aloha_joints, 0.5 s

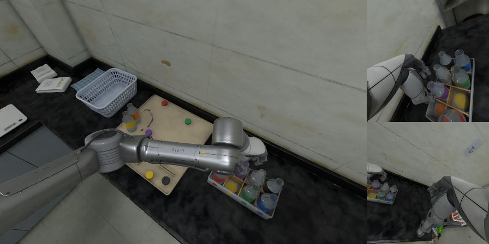R joints 81 56 -44 100 -113 96 -126, 631 -152 1206, 0 0 -100, 100 0 0, 104, tips 9 -10 133, 25 112 135, 7 113 135, -11 113 131. L joints 50 34 -45 87 42 -65 26, 767 141 900, 0 0 -100, -91 42 0, 52, tips 13 -16 134, 26 -84 135, 7 -84 135, -11 -43 71. Torso joints 745. Base. Camera 451 71 1470, 33 50 -80, 81 -58 -3
[0.868, 0.586, -0.783, 1.510, 0.741, -1.137, 0.452, 0.50, 0.013, -0.016, 0.134, 0.026, -0.084, 0.135, 0.007, -0.084, 0.135, -0.011, -0.043, 0.071, 1.421, 0.985, -0.764, 1.751, -1.971, 1.684, -2.196, 1.00, 0.009, -0.010, 0.133, 0.025, 0.112, 0.135, 0.007, 0.113, 0.135, -0.011, 0.113, 0.131, 0.745, 0.000, 0.000, 0.000]

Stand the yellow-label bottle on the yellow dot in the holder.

[0.927, 0.746, -0.691, 1.702, 0.902, -1.300, 0.465, 0.49, 0.013, -0.017, 0.134, 0.025, -0.084, 0.135, 0.007, -0.084, 0.135, -0.011, -0.043, 0.070, 1.421, 0.985, -0.764, 1.751, -1.972, 1.684, -2.195, 1.00, 0.009, -0.010, 0.133, 0.025, 0.112, 0.135, 0.007, 0.113, 0.135, -0.011, 0.113, 0.131, 0.745, 0.000, 0.000, 0.000]
